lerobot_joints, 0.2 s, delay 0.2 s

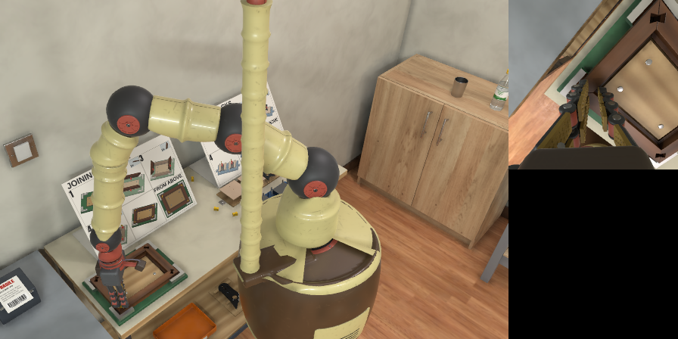R joints -66 55 13 100 0 12 1, 246 491 49, 0 0 -100, 91 -42 0, 14. Torso joints 421. Base. Camera -712 530 1299, 69 -34 -64, -42 -91 3
{"j1.pos": -66.1, "j2.pos": 55.0, "j3.pos": 13.2, "j4.pos": 100.0, "j5.pos": 0.5, "j6.pos": 11.6, "j7.pos": 0.6, "grip.pos": 11, "t1.pos": 421.5, "forward.pos": 0.0, "left.pos": 0.0, "turn_left.pos": 0.0}

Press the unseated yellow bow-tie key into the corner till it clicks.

{"j1.pos": -66.2, "j2.pos": 55.0, "j3.pos": 13.3, "j4.pos": 100.1, "j5.pos": -0.7, "j6.pos": 11.6, "j7.pos": 1.8, "grip.pos": 21, "t1.pos": 420.8, "forward.pos": 0.0, "left.pos": 0.0, "turn_left.pos": 0.0}
